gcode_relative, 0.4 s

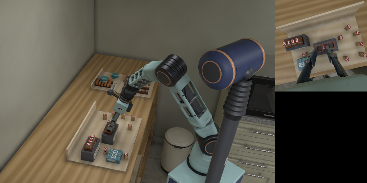R 531 95 127, 29 17 -94, 55 -84 2, 38. Camera -361 907 1091, 57 -63 -53, -71 -70 7

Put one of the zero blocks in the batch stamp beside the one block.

G91 G1 X-46.4 Y61.2 Z-21.3 A-0.4 B2.3 C1.2 S38.0
